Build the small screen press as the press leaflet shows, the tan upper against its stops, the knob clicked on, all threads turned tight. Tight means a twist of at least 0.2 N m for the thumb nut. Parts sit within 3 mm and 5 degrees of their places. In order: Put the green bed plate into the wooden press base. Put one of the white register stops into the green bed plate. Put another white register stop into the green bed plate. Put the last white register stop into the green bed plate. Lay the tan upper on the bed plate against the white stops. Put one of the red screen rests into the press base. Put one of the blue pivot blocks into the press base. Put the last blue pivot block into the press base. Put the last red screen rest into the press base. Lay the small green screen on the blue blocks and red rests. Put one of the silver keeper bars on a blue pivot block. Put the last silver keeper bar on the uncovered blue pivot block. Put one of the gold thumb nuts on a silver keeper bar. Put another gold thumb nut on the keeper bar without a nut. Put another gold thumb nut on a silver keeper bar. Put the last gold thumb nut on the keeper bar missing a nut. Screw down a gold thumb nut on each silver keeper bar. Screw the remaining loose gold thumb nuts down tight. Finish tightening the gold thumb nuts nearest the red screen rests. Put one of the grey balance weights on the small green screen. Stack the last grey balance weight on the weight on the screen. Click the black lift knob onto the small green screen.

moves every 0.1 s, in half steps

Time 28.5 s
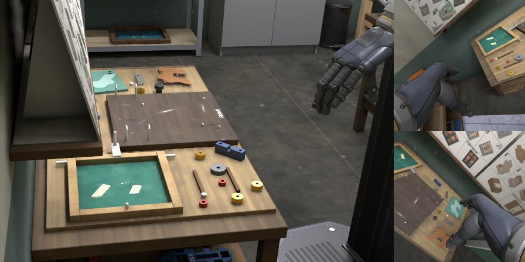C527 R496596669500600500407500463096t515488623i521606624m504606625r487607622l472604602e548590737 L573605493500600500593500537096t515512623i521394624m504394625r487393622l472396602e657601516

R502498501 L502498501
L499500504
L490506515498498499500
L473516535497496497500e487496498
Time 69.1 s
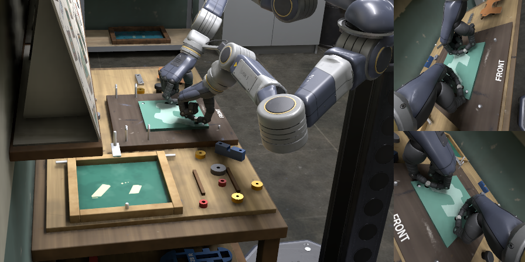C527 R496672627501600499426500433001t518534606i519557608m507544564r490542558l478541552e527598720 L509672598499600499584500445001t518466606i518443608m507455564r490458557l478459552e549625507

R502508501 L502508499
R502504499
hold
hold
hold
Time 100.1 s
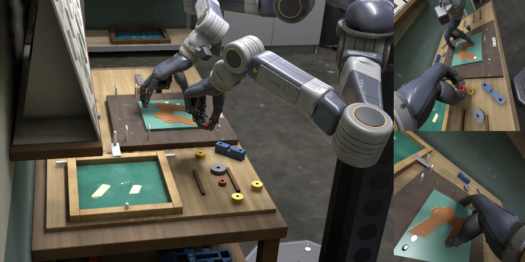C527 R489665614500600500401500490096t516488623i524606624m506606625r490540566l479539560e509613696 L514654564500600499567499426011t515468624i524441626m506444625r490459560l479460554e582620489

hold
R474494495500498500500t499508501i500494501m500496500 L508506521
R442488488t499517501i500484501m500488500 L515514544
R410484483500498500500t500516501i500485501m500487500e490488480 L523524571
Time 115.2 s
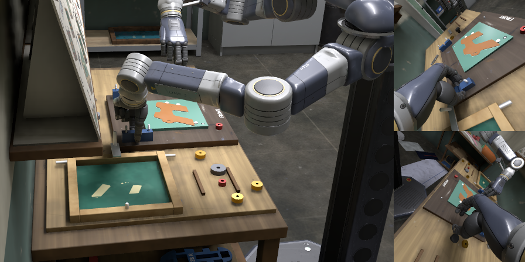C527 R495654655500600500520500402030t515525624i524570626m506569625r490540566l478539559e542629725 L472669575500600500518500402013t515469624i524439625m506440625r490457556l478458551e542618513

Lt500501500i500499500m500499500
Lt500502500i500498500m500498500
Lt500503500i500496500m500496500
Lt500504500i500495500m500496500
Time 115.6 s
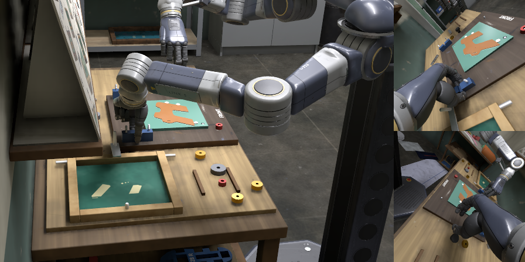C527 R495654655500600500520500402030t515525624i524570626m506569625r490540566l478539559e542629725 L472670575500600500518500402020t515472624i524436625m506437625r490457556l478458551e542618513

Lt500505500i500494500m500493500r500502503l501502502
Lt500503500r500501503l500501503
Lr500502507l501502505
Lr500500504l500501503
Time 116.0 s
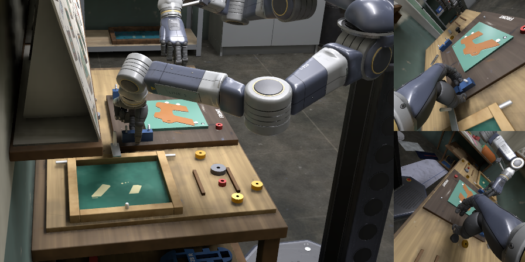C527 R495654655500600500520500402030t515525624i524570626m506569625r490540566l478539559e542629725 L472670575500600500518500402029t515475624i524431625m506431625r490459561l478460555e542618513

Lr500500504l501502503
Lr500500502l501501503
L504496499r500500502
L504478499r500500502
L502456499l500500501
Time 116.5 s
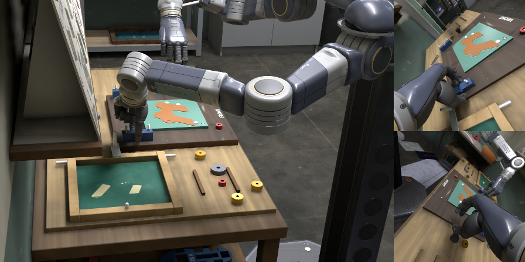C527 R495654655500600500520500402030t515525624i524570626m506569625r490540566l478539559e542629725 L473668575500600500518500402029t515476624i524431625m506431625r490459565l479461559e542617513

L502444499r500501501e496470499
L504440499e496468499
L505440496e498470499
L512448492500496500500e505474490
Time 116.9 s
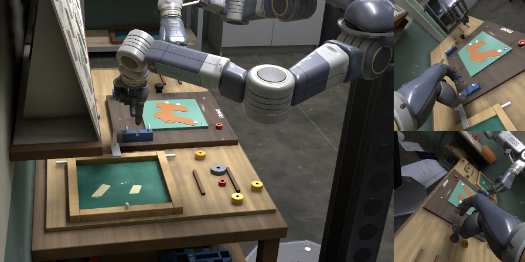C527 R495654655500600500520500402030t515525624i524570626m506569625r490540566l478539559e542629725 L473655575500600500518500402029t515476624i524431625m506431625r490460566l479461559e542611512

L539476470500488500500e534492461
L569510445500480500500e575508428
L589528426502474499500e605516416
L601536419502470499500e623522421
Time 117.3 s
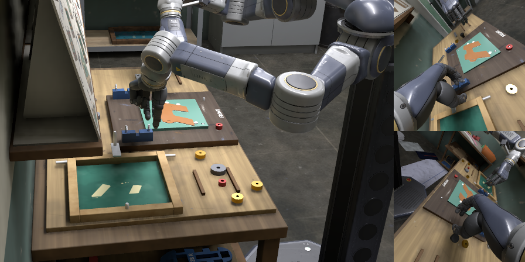C527 R495654655500600500520500402030t515525624i524570626m506569625r490540566l478539559e542630725 L486655565499600500532500405029t515476624i524431625m506431625r490460566l479461559e557611498

L605538417500470500500e633524434
L603538418499470498500e641522449
L600538421499470498500e642518465
L593536425499472498500e637522483
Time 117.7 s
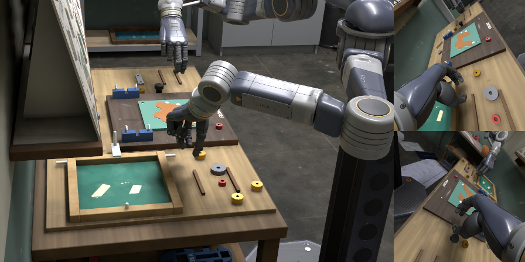C527 R495654655500600500520500402030t515525624i524570626m506569625r490540566l478539559e542630725 L508664547499600500553501415029t515476624i524431625m506431625r490460566l479461559e588616487

L579528435499476498500e618518497
L565522450500482500500e593512506
L544516466500488500500e562506507
L527510480499492498500
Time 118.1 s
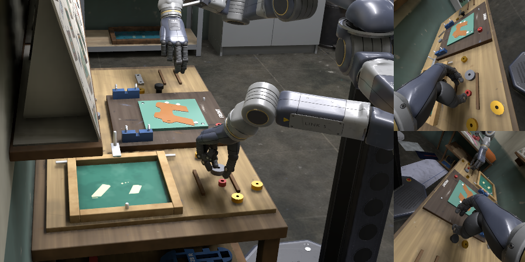C527 R496654655500600500520500402030t515525624i524570626m506569625r490540566l478539559e542629725 L522669536499600501565501424029t515476624i524431625m506431625r490460566l479461559e610619488

L512504490
L503500497
hold
hold
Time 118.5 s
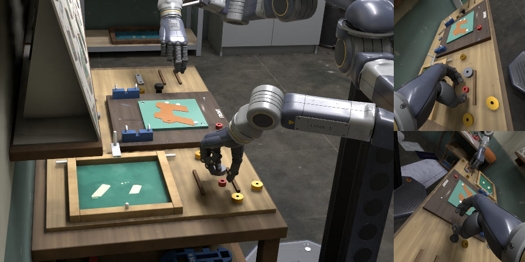C527 R495654655500600500520500402030t515525624i524570626m506569625r490540566l478539559e542629725 L524670534500600500566500425029t515476624i524431625m506431625r490460566l479461559e612619488

L504510499
L506522498498500501500
L506524498
L504518499
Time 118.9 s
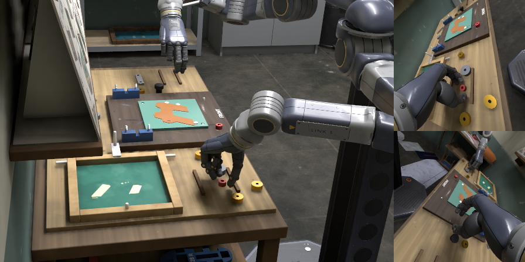C527 R495654655500600500520500402030t515525624i524570626m506569625r490540566l478539559e542629725 L525673534500600500566500425029t515476624i524431625m506431625r490460566l479461559e613621489

hold
hold
hold
hold
Lt500497500i500503500m500504500
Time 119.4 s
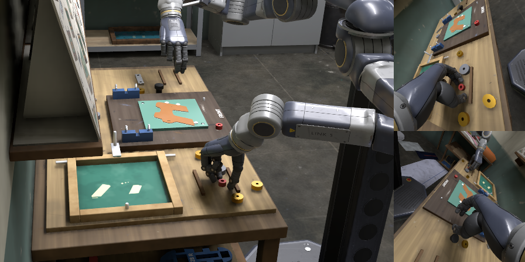C527 R495654655500600500520500402030t515525624i524570626m506569625r490540566l478539559e542629725 L525675534500600500566500425029t515475624i524431625m506431625r490460566l479461559e613621489

Lt500496500m500505500
Lt500496500i500503500m500505500
Lt500496500i500503500m500505500
Lt500497500i500503500m500505500
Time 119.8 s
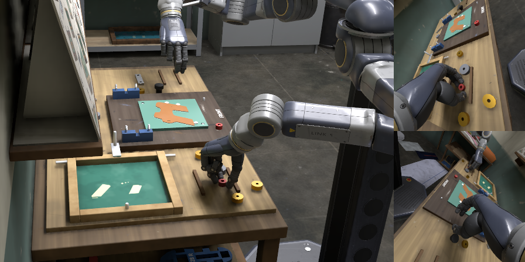C527 R495654655500600500520500402030t515525624i524570626m506569625r490540566l478539559e542629725 L525674534500600500566500425019t515470624i524435625m506438625r490460566l479461559e613621489

Lt500497500i500504500m500505500
Lt500497500i500504500m500505500
Lt500496500i500504500m500505500
Lt500496500i500504500m500505500
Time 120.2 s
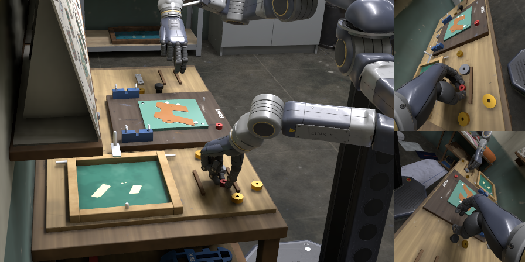C527 R495654655500600500520500402030t515525624i524570626m506569625r490540566l478539559e542629725 L525674534500600500566500425011t515468624i524440625m506443626r490460566l479461559e613621489

Lt500499500i500499500m500501499
Lt500495498i499501499m500502498r500500499
Lt500493498i499502499m500503498r500500497l501499498
R502498501500502500500 L500496500t500494499m500503499
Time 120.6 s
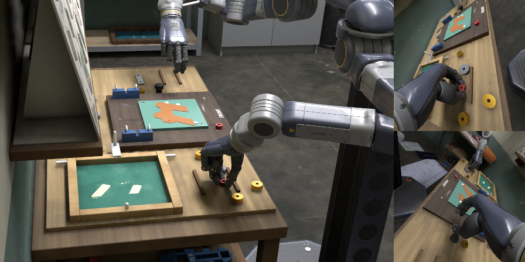C527 R495654655500600500520500402030t515525624i524570626m506569625r490540566l478539559e542629725 L525674534500600500566500425010t515467624i524439625m506443625r490460564l479461558e613621489

R501498502498512501500 L500480500t500495499r500500497l501500497
R501500502498528501500 L502460501m500504499r500500497l500500498
R502500501500546500500 L503446503l500500498e496468493
R502498501500560500500 L502444508r500499497l500499498e490462493
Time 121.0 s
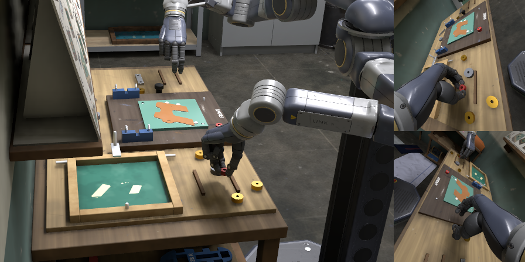C527 R495654655500600500493500400030t515525624i524570626m506569625r490540566l478539559e546631727 L524665534500600499566500425010t515467624i524440625m506444626r490460561l479461555e613617488

R502498499500562500500 L498460536
R502500499500558500500e539500514 L495478570
R502500499501548502500 L493492604t500494498r500499498l500499499
R502498501501538502500 L491498626
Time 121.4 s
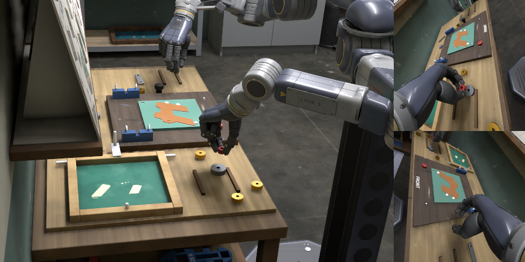C527 R495654655500600500454500411030t515525624i524570626m506569625r490540566l478539559e555632730 L523661552500600499566499425010t515467624i524440625m506444626r490459558l478459553e604612486

R501500502498526501500 L490500632500498500500i500503499l500499499e382474503
R500500500498516501500 L491500634m500504498e367476516
L491498634l500500499e359484531
L493498633e353496553
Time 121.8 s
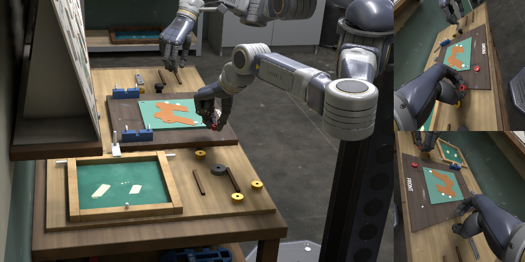C527 R495654655499600499445499416030t515525624i524570626m506569625r490540566l478539559e557632730 L520661581500600499566499425010t515467624i524440625m507444626r490458558l478459552e575607489

R502498501500500500500 L493500633e353502576
L490500632e364504590
L491500634e376508605
L492500631e393508619
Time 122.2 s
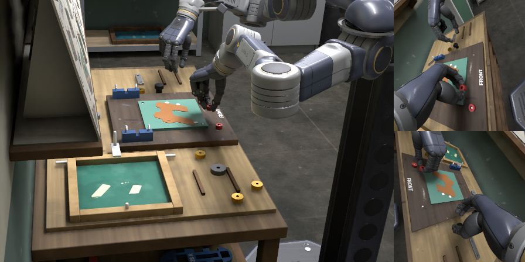C527 R495654655500600499445499416030t515525624i524570626m506569625r490540566l478539559e557632731 L517662610501600499567499425010t515467624i524440625m507444626r490458558l478459552e544608509

L493502627e413506623
L493508619e434510617
L495516597e456512598
R503500497 L496520574e473516572
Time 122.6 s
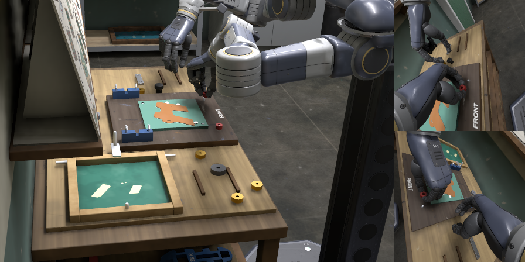C527 R495654656500600499445499416030t515525624i524570626m506569625r490540566l478539559e557632731 L515664635501600499567499425010t515467624i524440625m507444626r490458558l478459552e528609534

L497516549502498501500e485514550
L500512527e492506531
L501506510e498506513
hold
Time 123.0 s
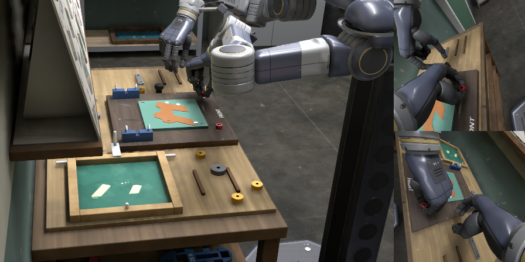C527 R495654655500600499445499416030t515525624i524570626m506569625r490540566l478539559e557632731 L515666640500600500567500426010t515467624i524440625m507444626r490458558l478459552e526611542

hold
Lt501493498
hold
hold
L503508497498502501500
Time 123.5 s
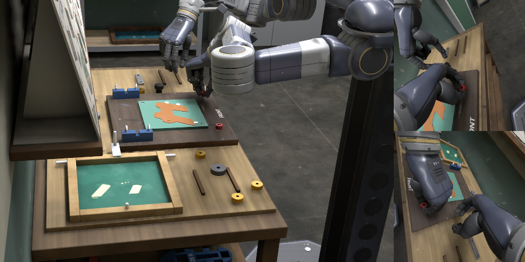C527 R495654655500600499445499416030t515525624i524570626m506569625r490540566l478539559e557632731 L515666640500600500567500426009t516467624i524440625m507444626r490458558l478459552e526611542

L503514497497502503500
L501516498
L501514498
hold
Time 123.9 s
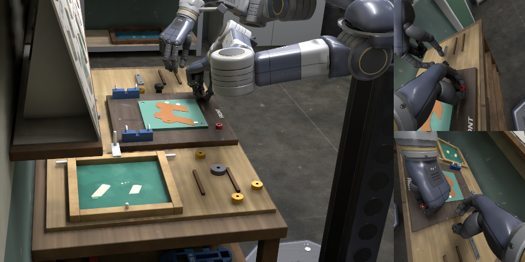C527 R495654655500600499445499416030t515525624i524570626m506569625r490540566l478539559e557632731 L515670640499600498567499425009t516467624i524440625m507444626r490458558l478459552e526613542

hold
L502500499
hold
Rt500497500i500502500m500502500 Lt500495499i499502500m499503499
Lt500498500i500501500m500501500
Rm500502500 Lt500501500i500499500m500499500
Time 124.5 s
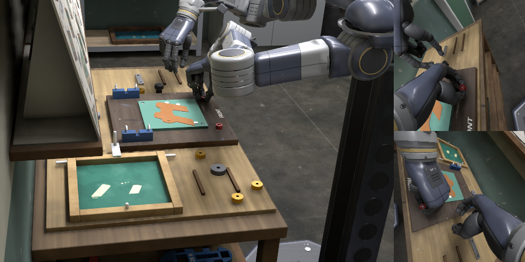C527 R495654655500600499445499416034t514522624i524571626m506571625r490540566l478539559e557632731 L515670640499600498567499425010t516468624i524440625m506444626r490458558l478459552e526613542

Lt500502500i500498500m501498500
Lt500503500i500496500m500496500
Lt500504500i500495500m500495500
Lt500510500i500491500m500486500r500500502l501502502
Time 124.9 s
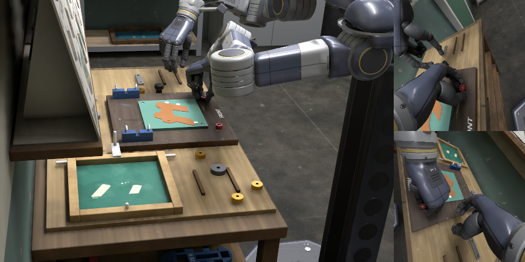C527 R495654655500600499445499416034t514522624i524571626m506571625r490540566l478539559e557632731 L515670640499600498567499425019t515471624i524435625m507439626r490458558l478459552e526613542

Lt500512500i500493500m500488500l501502503
Lt500511500r500501506l501501506
Lt500502500
Lt500497500r500501505l500500503
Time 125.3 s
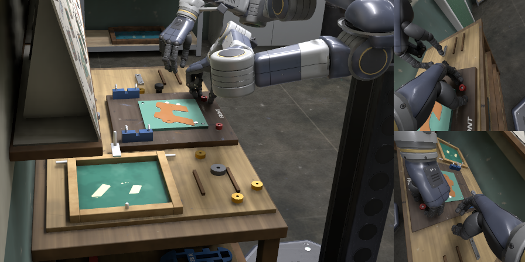C527 R495654655500600499445499416034t514522624i524571626m506571625r490540566l478539559e557632731 L515670640499600498567499425037t515481624i524429625m507429626r490459564l479461558e526613542

Lr500500502l500500502
L501494498r500500502
L501476498
L502458499e498472499
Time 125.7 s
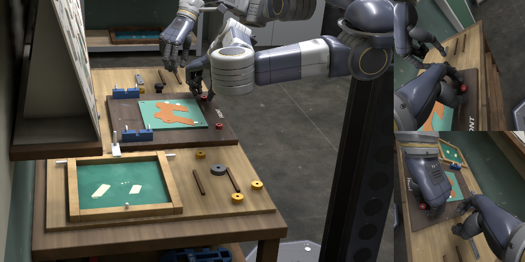C527 R495654655500600499445499416034t514522624i524571626m506571625r490540566l478539559e557632731 L515667640499600498567499425034t516478624i524429625m507428626r490459566l479461560e526612542

L502446499
L502444493
L493458469498504501500
L480474437495508504500
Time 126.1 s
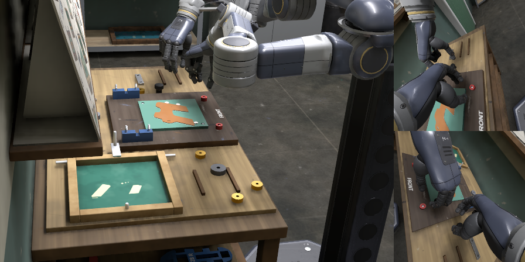C527 R495654656500600499445499416034t514522624i524571626m506571625r490540566l478539559e557632730 L513657635498600497565499424034t516478624i524429625m507428626r490459566l479461560e527606539

L466488404495510506500e532488409
L460496383494512508500e549494390
L457500375494514508500e560500391
R503498495 L457498375494514508500e569504401
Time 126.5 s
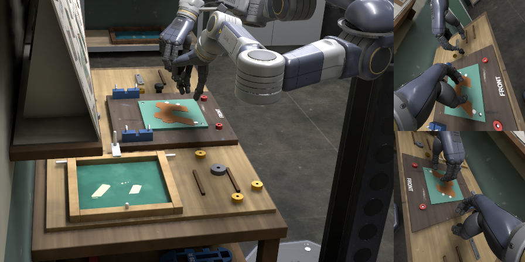C527 R495654655500600499445499416034t514522624i524571626m506571625r490540566l478539559e557632731 L504656610492599493558499418034t516478624i524429625m507428626r490459566l479461560e537605517

R501498475502506499500 L456498375495514510500e574506412
R499500446502512499500 L456500375495514510500e576510424
R497500411500518500500 L455500374494514508500e573518437
R496500387500524500500 L454500372494514508500e572520446
